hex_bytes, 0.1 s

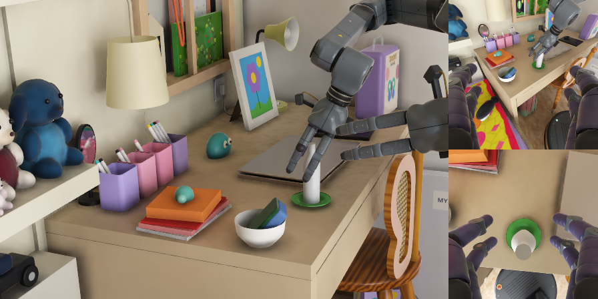R 176 545 1547, -41 90 14, 31 0 95, 100, tips 22 -60 176, 22 59 176, -22 59 176, -22 -59 176. L 274 349 1121, -42 36 83, 89 2 45, 151, tips 22 88 176, 22 -88 176, -22 -88 176, -22 88 176. Camera 649, -1 31 95, 100 4 0

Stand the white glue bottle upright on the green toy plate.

7FD80078D800800800563800800800800800800800800800800800800800800800800800800000800800800800800800800800800800800800
